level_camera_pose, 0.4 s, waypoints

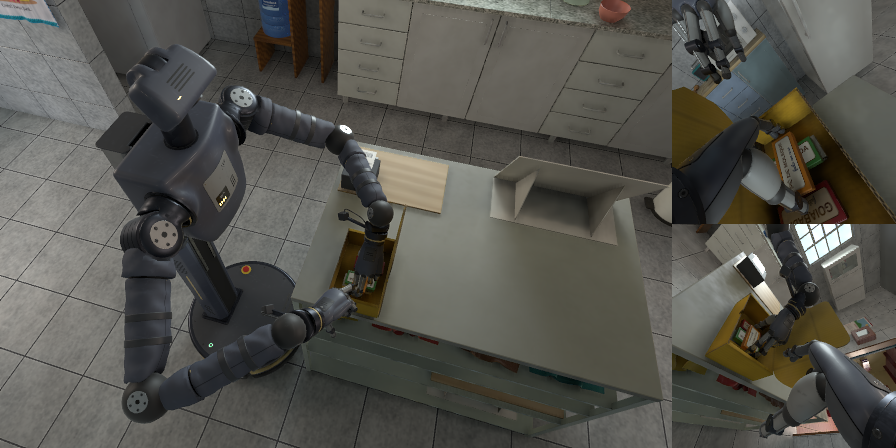R 26 968 385, 43 90 3, 46 -24 86, 96, tips 15 -12 123, 24 106 124, 6 106 125, -10 40 66, -21 39 60. L 86 1080 545, 0 100 0, 28 0 96, 96, tips 15 12 123, 24 -105 124, 6 -106 125, -10 -40 66, -21 -39 59. Base. Camera 2002, 1 83 56, 100 -1 0
R506742346543590503546476586096t500500500i500500500m500500500r500500500l500500500 L521770386500600500528500596096t500500500i500500500m500500500r500500500l500500500 B500500500

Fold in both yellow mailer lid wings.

R507742346543590502545477586096t500500501 L522762387500600500528500596096t500501500i500501500m500501500
